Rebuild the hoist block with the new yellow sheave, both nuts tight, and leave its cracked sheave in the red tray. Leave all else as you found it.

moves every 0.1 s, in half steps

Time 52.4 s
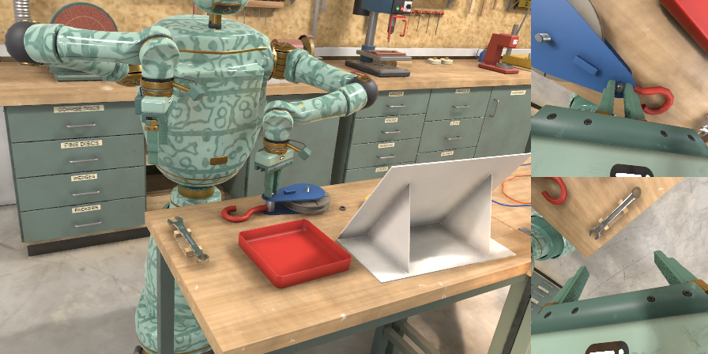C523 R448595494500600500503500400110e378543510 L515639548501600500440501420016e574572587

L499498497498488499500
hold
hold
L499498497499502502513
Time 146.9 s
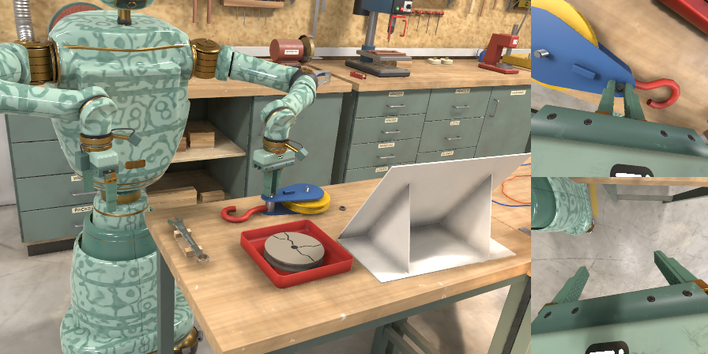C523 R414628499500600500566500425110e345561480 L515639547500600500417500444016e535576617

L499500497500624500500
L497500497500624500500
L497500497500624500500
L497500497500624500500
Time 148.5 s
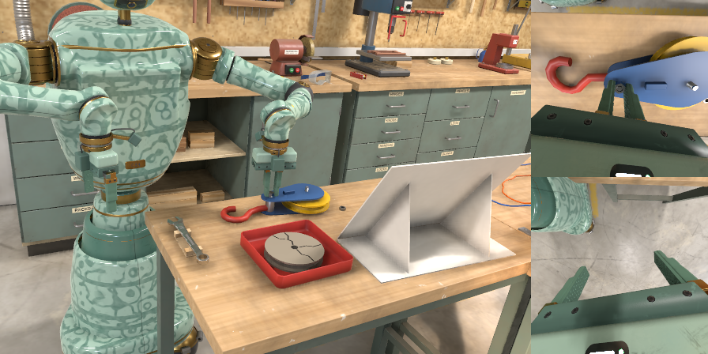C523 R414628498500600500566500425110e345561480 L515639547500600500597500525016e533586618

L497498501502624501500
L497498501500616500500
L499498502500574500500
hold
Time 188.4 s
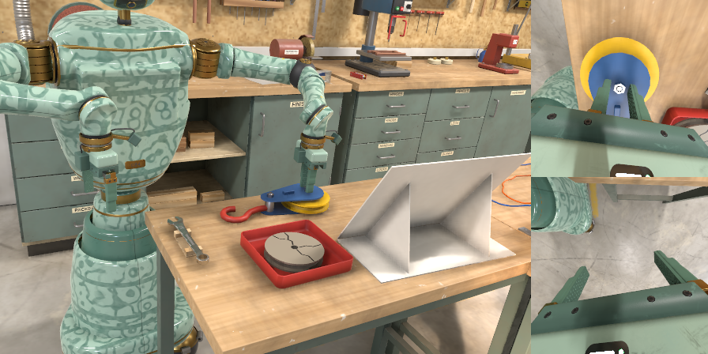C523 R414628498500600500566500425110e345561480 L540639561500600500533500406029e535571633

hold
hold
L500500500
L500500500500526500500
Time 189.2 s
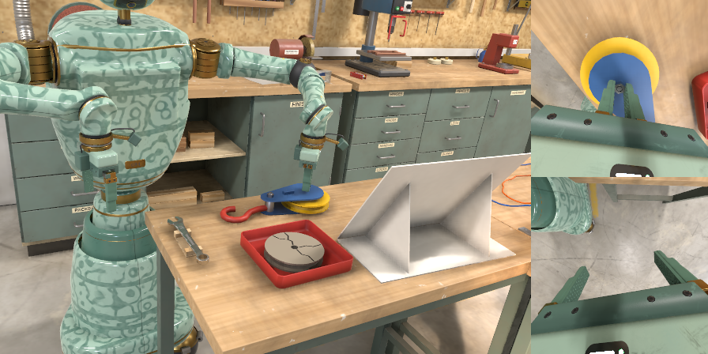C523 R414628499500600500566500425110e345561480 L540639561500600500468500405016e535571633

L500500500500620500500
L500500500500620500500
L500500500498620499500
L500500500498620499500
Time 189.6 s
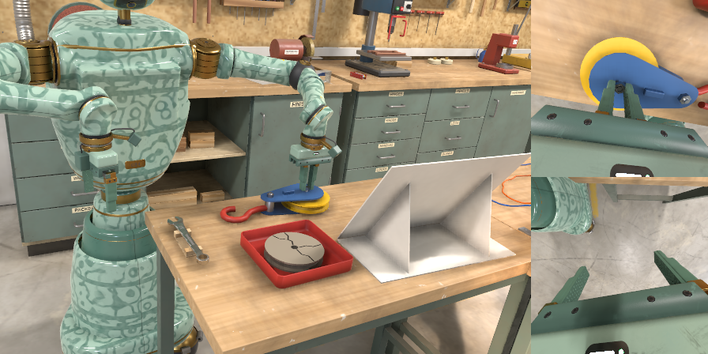C523 R414628499500600500566500425110e345561480 L540639561500600500407500464016e534573633

L500500500500620500500
L498500499500620500500
L498500499500618500500
L498498499500620500500
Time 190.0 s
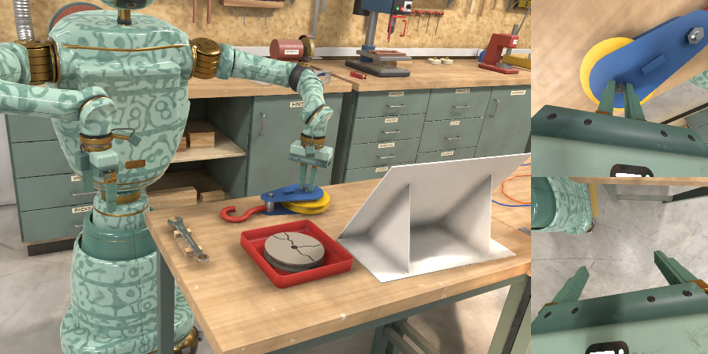C523 R414628499500600500566500425110e345561480 L541639561500600500408500539016e534575633

L498498499500620500500
L498498499500620500500e501500498
L498498499500620500500
L498498499500620500500
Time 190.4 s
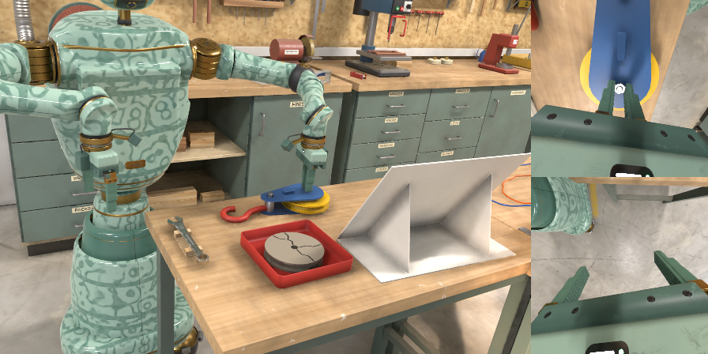C523 R414628499500600500566500425110e345561480 L541639561500600500482500598016e534575633

L498498499500618500500
L498498499500618500500
L498498499500620500500
L497498501500620500500
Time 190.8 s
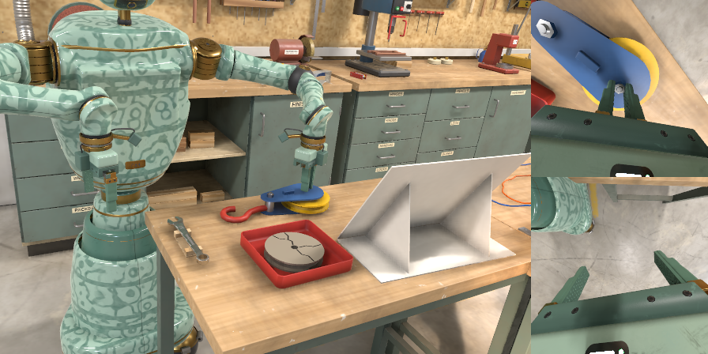C523 R414628498500600500566500425110e345561480 L541639561500600500563500578016e534577633

L499498502500620500500
L499498502500620500500
L499498502500620500500
L499498502502592501500
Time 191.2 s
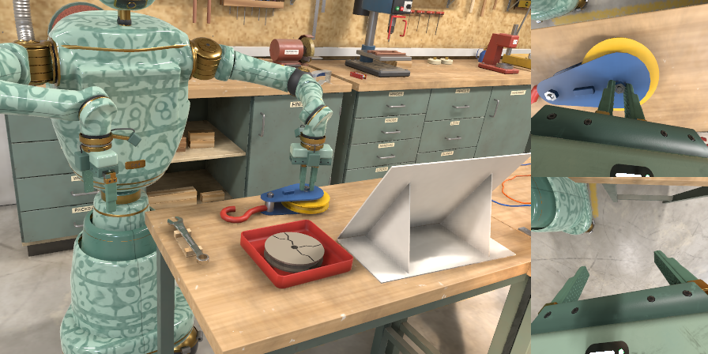C523 R414628498500600500566500425110e345561480 L540639561500600500599500512016e534579634

L500498500502546501500e501496498
hold
hold
L499498502500500500500
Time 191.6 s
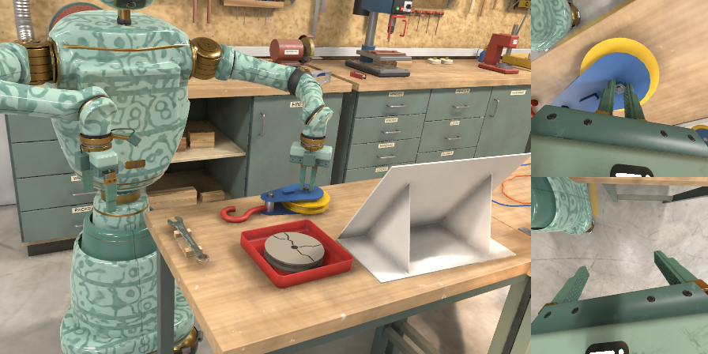C523 R414628499500600500566500425110e345561480 L540639561500600500598500481016e534578633

hold
hold
L500498500500500500514
hold
hold
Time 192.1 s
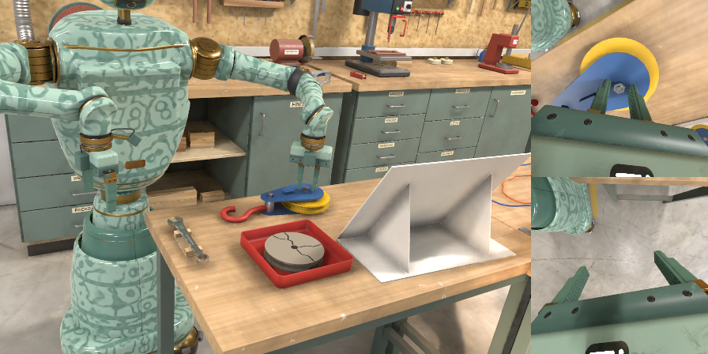C523 R414628498500600500566500425110e345561480 L541639561500600500598500480030e534578633

hold
L499500502500474500500
L499500502500428500500
L499498502500394500500
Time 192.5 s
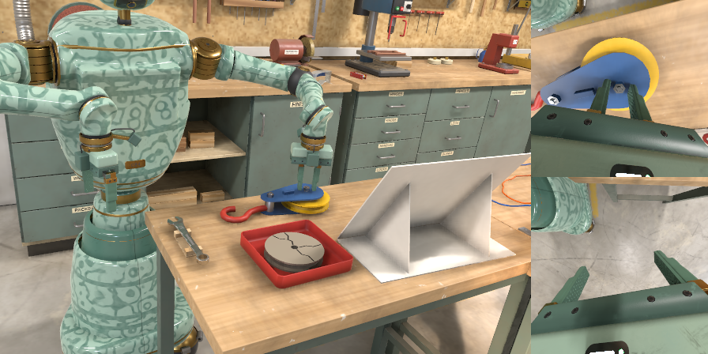C523 R414628498500600500566500425110e345561480 L541639561500600500599500514030e534578633

L499498502500382500500
L499500502500380500500
L498500499500380500500
L498500499500380500500
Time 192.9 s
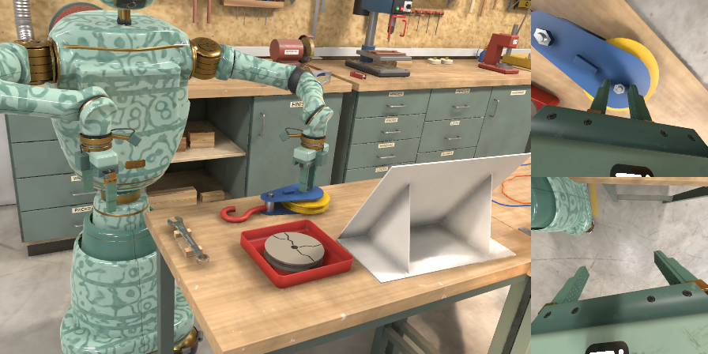C523 R414628498500600500566500425110e345561480 L540639561500600500553500585030e534577634

L498498499500380500500
L499498502500382500500
L499498502500382500500e503488499
L500500500500380500500
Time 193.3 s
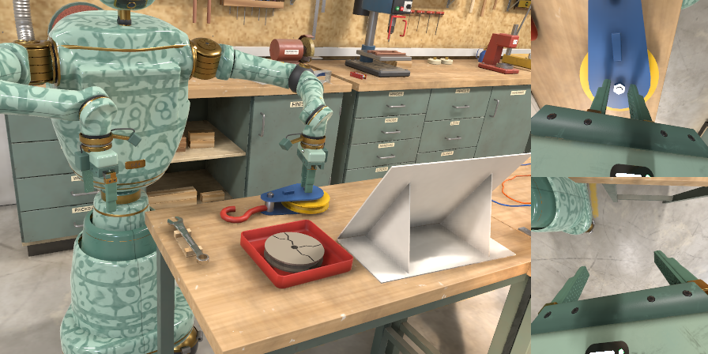C523 R414628499500600500566500425110e345561480 L540639561500600500469500595030e534575634

L500498500500380500500
L499500502502380501500
L499500502500380500500
L500498500500382500500
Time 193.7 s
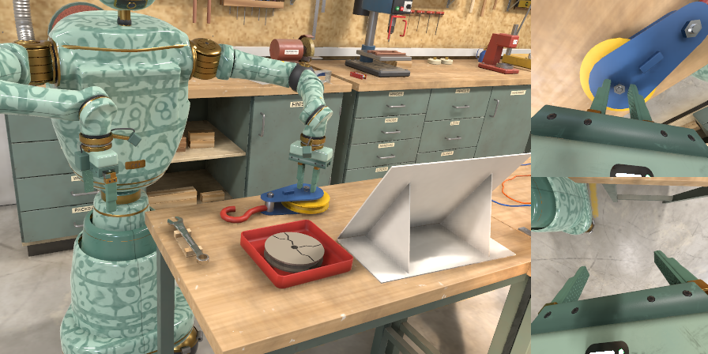C523 R414628498500600500566500425110e345561480 L540639561500600500407500537030e534574633

L500498500500382500500
L499500502500380500500
L497500501500380500500
L498498499500380500500e501490496
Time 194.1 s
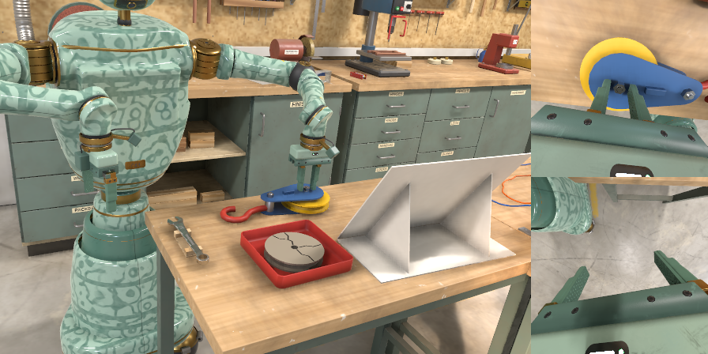C523 R414628498500600500566500425110e345561480 L540639561500600500412500453030e534574633

L500498500500382500500
L500498500500382500500
L499500502500380500500
L500500500500380500500
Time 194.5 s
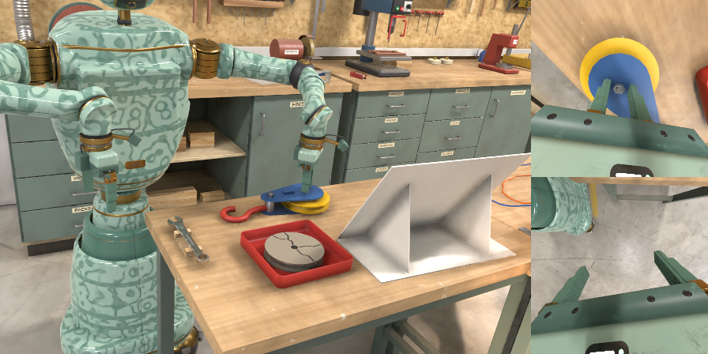C523 R414628498500600500566500425110e345561480 L540639561500600500469500405030e535572633

L499498502500380500500
L497498501500406500500
L498498499498454499500
L500500500498488499500
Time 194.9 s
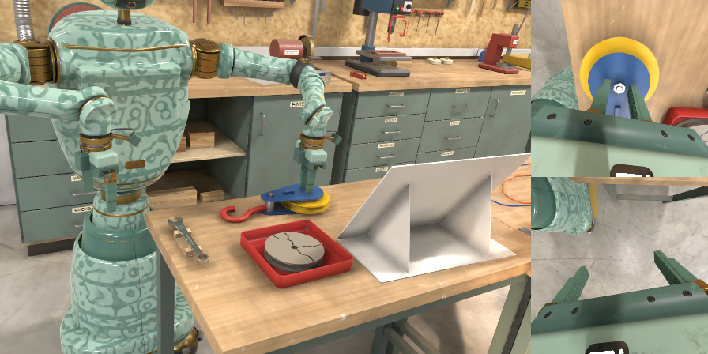C523 R414628498500600500566500425110e345561480 L540639561500600500532500405030e535571633

hold
hold
L500498500500500500470
hold
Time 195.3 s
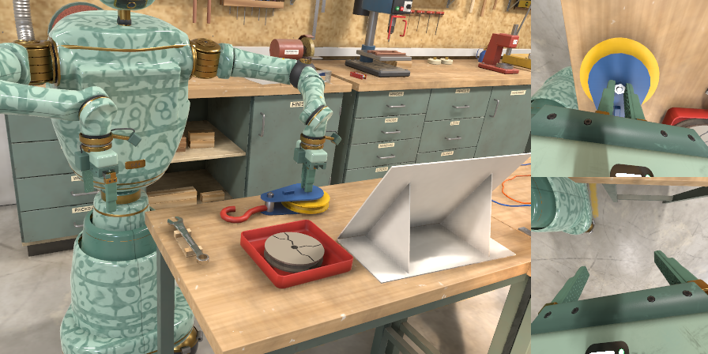C523 R414628498500600500566500425110e345561480 L541639561500600500533500405016e535571633

hold
hold
L500498500500526500500
L500498500500574500500
L500498500500608500500
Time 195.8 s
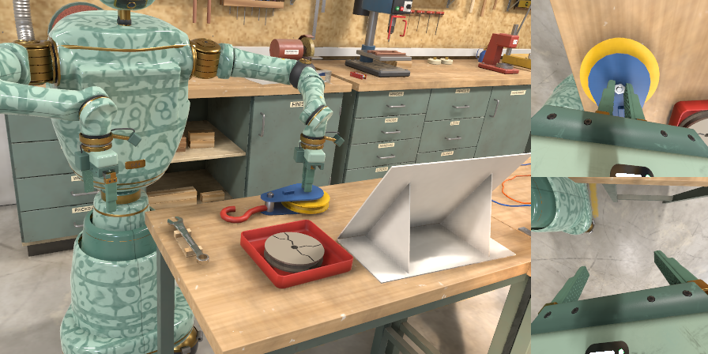C523 R414628499500600500566500425110e345561480 L540639561500600500509500400016e535572633

L500498500500618500500e500498500
L500498500500618500500
L500498500500618500500
L500498500500620500500
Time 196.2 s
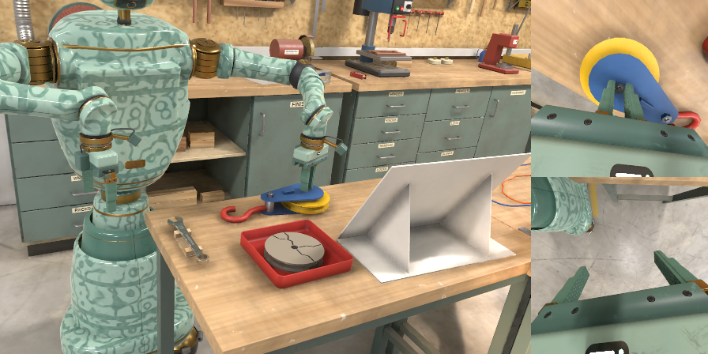C523 R414628499500600500566500425110e345561480 L540639561500600500430500428016e535572633

L500498500500620500500
L500498500500620500500
L500498500500620500500
L500498500500620500500
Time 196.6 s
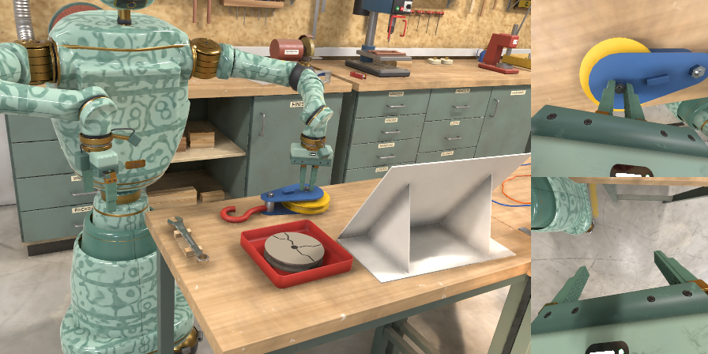C523 R414628499500600500566500425110e345561480 L541639561500600500400500508016e534574633

L500498500500620500500
L498498499500618500500
L498498499500618500500
L498498499500620500500e500500500
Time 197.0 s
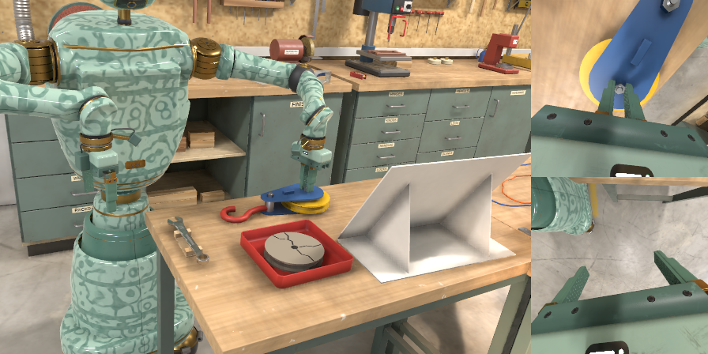C523 R414628499500600500566500425110e345561480 L541639561500600500441500581016e534575633

L500498500500620500500
L500498500500620500500
L500498500500620500500
L500498500500620500500
